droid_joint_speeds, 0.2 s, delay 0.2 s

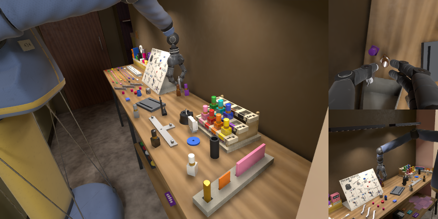R joints 100 -11 -121 66 -64 21 -33, 821 254 926, 1 -1 -100, -92 -39 -1, 31, tips 0 -27 177, 15 27 178, -15 26 178. Torso joints 763. Base. Camera 638 -932 1323, 5 89 -45, 98 -12 -13

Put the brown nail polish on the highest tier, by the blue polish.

[-0.07, -0.01, -0.03, -0.03, 0.03, -0.04, -0.01, 0.94, 0.000, 0.050, 0.000, 0.000, -0.048, 0.000, 0.000, -0.047, 0.000, 0.000, 0.000, 0.000, 0.00]
